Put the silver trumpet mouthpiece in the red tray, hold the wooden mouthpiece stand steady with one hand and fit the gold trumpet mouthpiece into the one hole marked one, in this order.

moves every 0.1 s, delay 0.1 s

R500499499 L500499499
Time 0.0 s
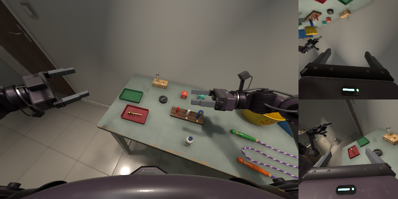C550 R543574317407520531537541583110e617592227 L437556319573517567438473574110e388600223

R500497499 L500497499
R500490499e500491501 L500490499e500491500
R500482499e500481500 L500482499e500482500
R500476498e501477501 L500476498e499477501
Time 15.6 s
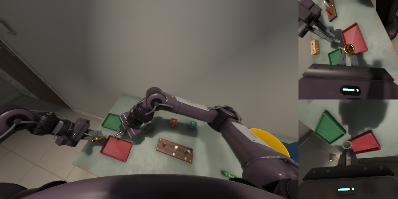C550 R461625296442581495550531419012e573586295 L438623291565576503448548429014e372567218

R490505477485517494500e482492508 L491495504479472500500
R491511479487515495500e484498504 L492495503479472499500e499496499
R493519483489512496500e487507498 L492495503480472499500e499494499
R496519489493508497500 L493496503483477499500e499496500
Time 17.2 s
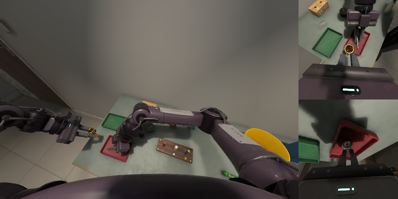C550 R453643284448585488523500403012e563589295 L432620294563578508512500401014e372567216

hold
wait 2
R501500499500500500516
hold
hold
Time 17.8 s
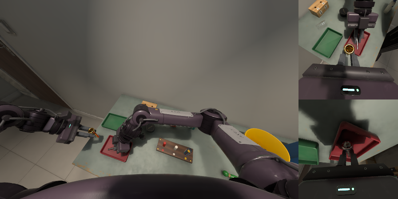C550 R453644284448585488523500403012e563590295 L432620294563578508512500401014e372567216

hold
hold
hold
hold
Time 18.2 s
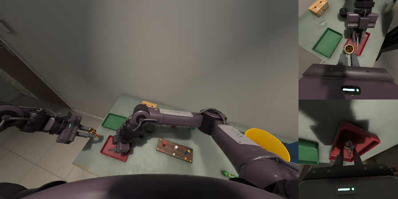C550 R453644284448585488523500403028e563590295 L432620294563578508512500401014e372567216

hold
R503487500500500500540 L506499504
R505474501501499501540 L511498510
R509466505504495502540 L515497516
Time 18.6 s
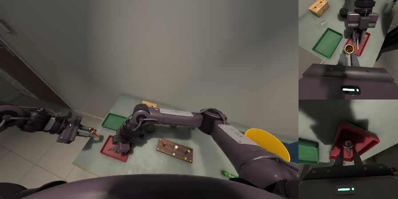C550 R454642285448585488523500403028e564589295 L433620295563578508512500401014e372566218

R515465510507490504540 L518497520
R520474517513484506540 L520496521
R523487521517479507536 L520496520
R524494523519476507500 L520496520
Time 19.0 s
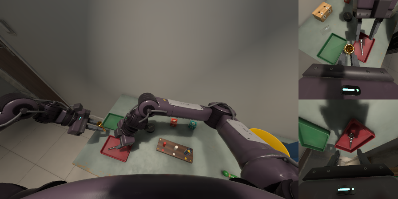C550 R460629289445583490537513408063e571583298 L440620303562578507512500401014e369556229

R525495524520476507500 L520496520
R525496524521477506500 L520497520
R524497523522478506500 L520497520
R524497523522478506500 L519497520500499500500
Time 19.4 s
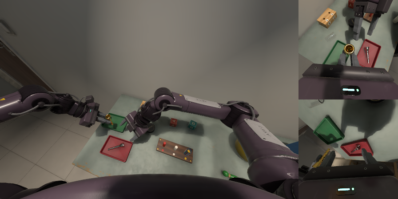C550 R470626300440580494563542435085e585578295 L448619313562578507512500401014e370541243

R524496524522478505500 L519497521
R524496524523478505500e525486490 L520497521
R525497523524479504500 L520498520e518480532
R525496524524479503500 L520498520e520480531
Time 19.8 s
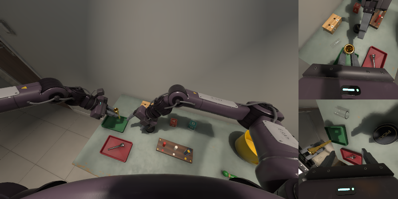C550 R480625311435576499574563477085e597573290 L456618322562578508512500401014e375532257

R525496523524479503500 L520498520e520486529
R524496524525480503500 L519499520e521488528
R524496524525481502500 L519498520e522490527
R524496523526481501500 L519499520
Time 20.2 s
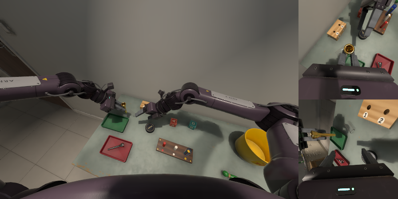C550 R491624322431572506571566525085e606569284 L465618332562578508512500401014e384525269

R524497523526481500500 L519499520
R524496524526482499500 L519499520
R524496524526482499500 L519500520
R524497523527483498500 L518501520
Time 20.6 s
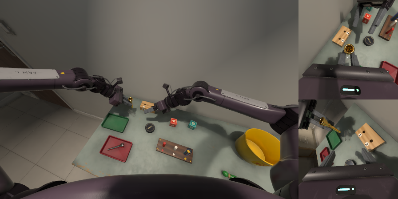C551 R501622333428568513557548567085e612565279 L473618341562578508512500401014e392524279

R523499523527483498500 L519502520
R520507523526484497500 L519502520
R516516521523487497500 L517503518
R508521513515492498500 L510501511
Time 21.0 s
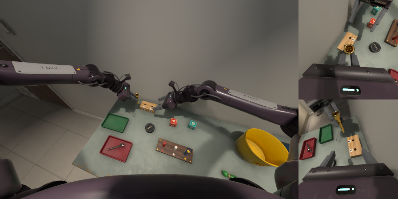C550 R511623343426563521537514592085e615563276 L482619350562578508512500401014e400526287

R501519505506497499500
R498511499502499499500
hold
L499499499
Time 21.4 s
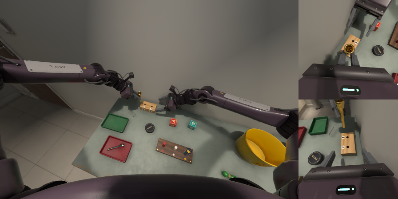C551 R513631347425562524530500595085e614566276 L484620353562578508513500401014e403527289

hold
hold
hold
R499499499
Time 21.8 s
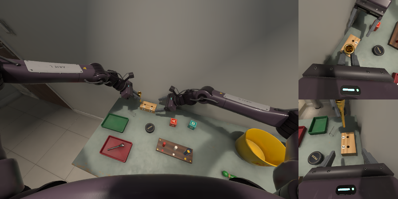C551 R513631347425562524530500595085e614566276 L484620353562578508513500401014e403527290

R498499499
hold
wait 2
L499499499
R498499499 L497499498500499500500 B500500498
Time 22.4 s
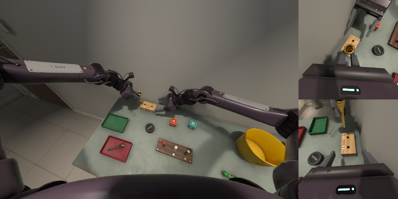C551 R513631347425562524530500595085e614566276 L484620353562578508513500401014e403527290

R495499500500499500500 L494499498 B500500495
R492499500500498500500 L492499498500499500500 B500500492
R490499500500498500500 L490499498500498500500 B500500490
R488500500500497500500 L488499497500497500500 B500500488
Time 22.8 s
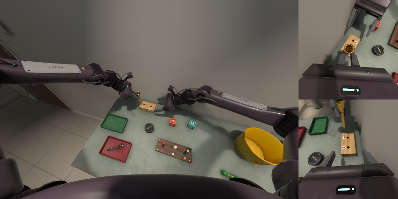C551 R511631347425562523529500596085e612566277 L482620353562578509514500401014e402527289

R487499499500497500500 L486499496500497500500 B500500485
R484499499500497500500 L484499496500497500500 B500500483
R483499500500497500500 L482499496500497500500 B500500482
R481499499500496500500 L481499496500496500500 B500500481
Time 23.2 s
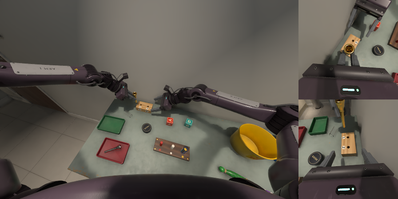C551 R505631348424562519525500597085e609567281 L476620352562578512519500402014e397526285

R481499499500496500500 L480499495500495500500 B500500479
R480499499500495500500 L479499494500496500500 B500500478
R479499498501495500500 L478499494500496500500 B500500478
R479499498501496500500 L479499493500495500500 B500500477
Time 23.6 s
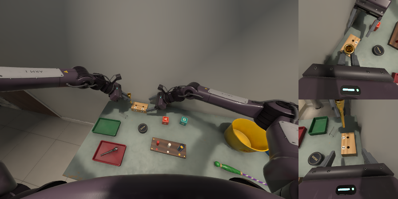C551 R496631348423562514518500598085e603568287 L467620350561578515525500403014e392526280

R479499498500496500500 L479499492500495500500 B500500477
R479499497500495500500 L479499492500496500500 B500500477
R480499497500496500500 L479499493500496500500 B500500478
R481499496500496500500 L481499493500496500500 B500500479
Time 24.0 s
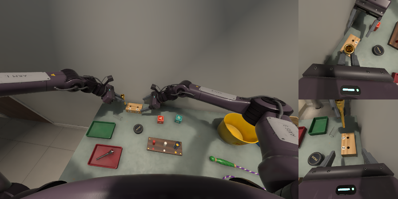C551 R485631347422562508510500599085e595569292 L456620347559578520532500405014e385527272

R482499496500496500500 L482499492500496500500 B500500480
R483500496500496500500 L483499492500496500500 B500500480
R485500496500496500500 L485499493500496500500 B500500482
R487499497500497501500 L487499494500497501500 B500500484
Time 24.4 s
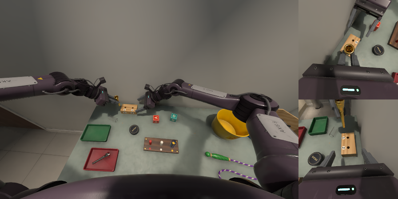C551 R478631346422562504505500600085e590569296 L449620345558578523538500407014e381528266

R488498497500498501500 L489499493500498501500 B500500486
R491499497500498500500 L491498494500498500500 B500500488
R493499497501498500500 L492498495500498500500 B500500491
R495499498 L494499496 B500500494
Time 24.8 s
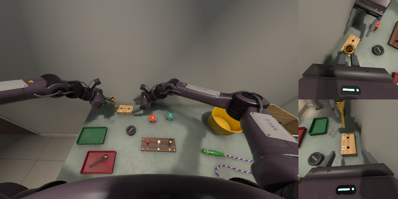C551 R472631345421562500500500600085e585569298 L443620342557578526542500409014e378529260

R497499498500499500500 L497499497500499500500 B500500496
hold
hold
hold
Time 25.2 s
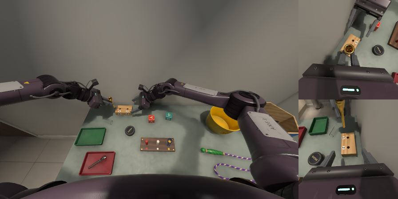C551 R471631345421562499499500600085e584569298 L442620342557578526543500410014e377529259

R498505499 L505501500
R494511498 L509503501
R491516498500501500500 L511506503
R489518499 L513507504
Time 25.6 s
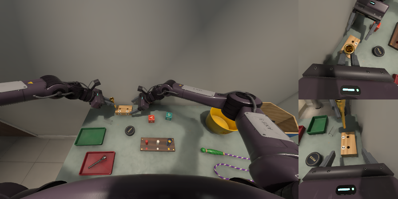C550 R469634345421562499499500600085e582570299 L444621343557578526543500410014e378529261

R489517498 L513507504
R491513498500501501500 L510508503e509498515
R493509499 L506506501e508496512
R496505499 L504504499e506498509
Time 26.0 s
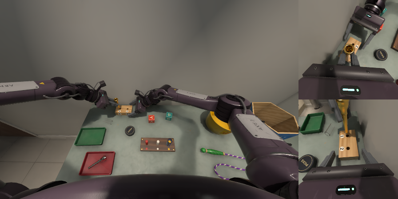C551 R464642344421561500501500600085e577574299 L449625344557578526543500410014e381529266

R498501499 Le504499506
L500500498
L500499499
hold
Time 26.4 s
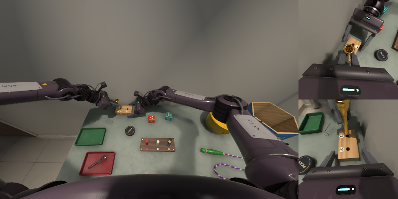C551 R463643344421561500501500600085e575576299 L449626344557578526543500410014e382528268

hold
hold
R502499499
L502498499
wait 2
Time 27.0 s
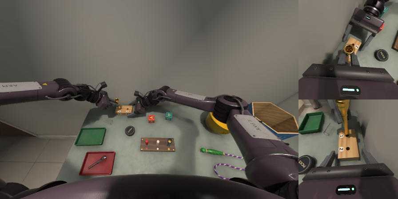C551 R463643345421561500501500600085e576576299 L450626345557578526543500410014e382528268

hold
R501499499500500500460
R501499499500500500460
R501499499500500500460
hold
R501499498501500500460
R501499498501500500460
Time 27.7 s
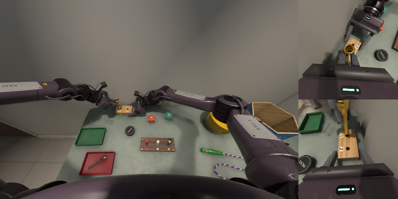C551 R463643345421561500501500600060e576575299 L450626345557578526543500410014e382528268

R501499499500500500490
R501499499500500500490
R501499499500500500490
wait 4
L501500499
L500502499
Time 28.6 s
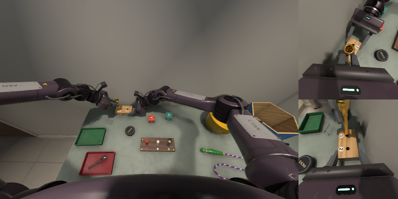C551 R463643344421561500501500600060e576575299 L450626345557578526543500410014e382528268

L500504499501501500500
L500505498
L501504498
L501504499
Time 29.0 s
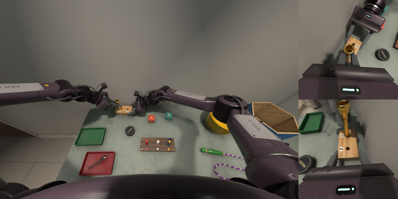C551 R463643344421561500501500600060e576575299 L449628344557578526542500409014e382529269

L501504499e505499507
L500505499e506498508
L501504499e505499507
L501504499e504501506
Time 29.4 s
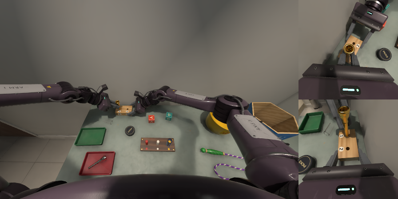C551 R463643344421562500501500600060e576575299 L449631345557578526542500409014e384529270

L501504499e504501506
L501504499
L500504499
L500505498
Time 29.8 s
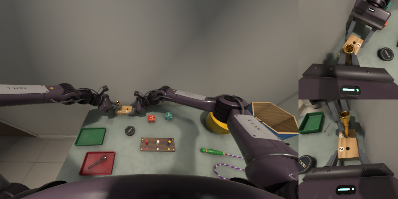C551 R463643344421562500501500600060e576575299 L449633345557578526542500409014e385529272

L501505498
L501504499
L500505499
L500506498
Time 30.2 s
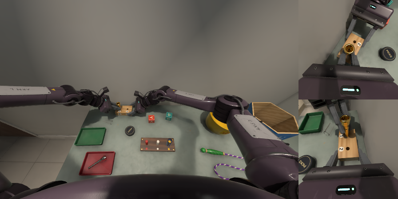C550 R463643344421562500501500600060e576575299 L449635345557578527542500409014e385530273

L501499499
hold
L501499499
hold
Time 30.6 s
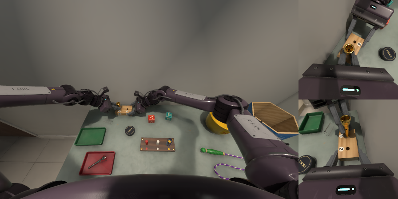C551 R463643344421561500501500600060e575575299 L449635345557578527542500409014e385530273

hold
hold
R501499499500500500525 L501499498500500500531
hold
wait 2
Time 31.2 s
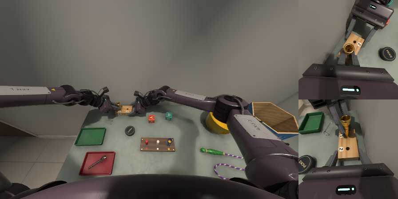C551 R463643344421561500501500600071e576575299 L449635345557578527542500409022e385530273

hold
hold
R504497499 L498496498
R510492499 L494490496
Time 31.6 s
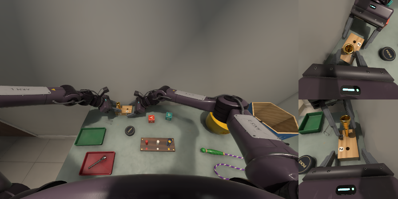C551 R463643344421562500501500600085e575575299 L449635344557578526542500409045e385530273

R518485499 L489481493
R524477499 L484472491
R528469498 L481463490
R529463498 L481456490
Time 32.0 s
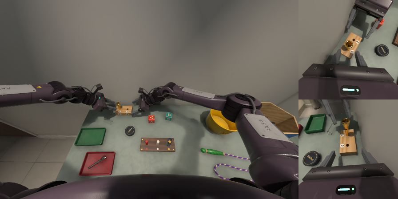C551 R472635344421562501501500600085e583572298 L443625342557578527542500409045e381527265

R525462499 L483457490
R519469499 L487465492
R513480499 L492477495
R506491500 L497490498
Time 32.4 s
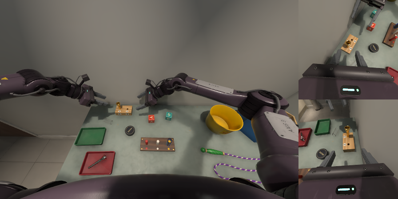C550 R481621345421562501501500600085e593565295 L436609339557577527542501409045e376523252

hold
hold
R501499499
hold
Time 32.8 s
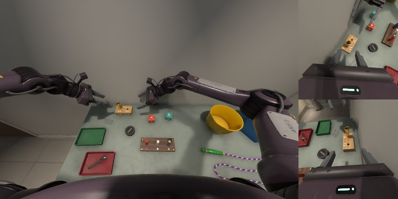C551 R482620344421562500501500600085e594564295 L436608338557578526542500409045e376523250

hold
hold
hold
hold
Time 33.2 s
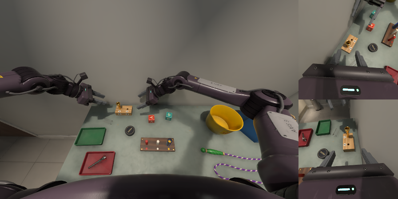C550 R482619345421562500501500600085e594564295 L436608338557578527542500409045e376523250

hold
hold
hold
hold
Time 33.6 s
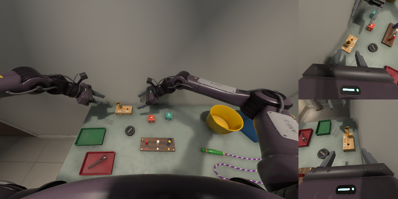C550 R482619345421562500501500600085e594564295 L436608338557578527542500409045e376523250

done
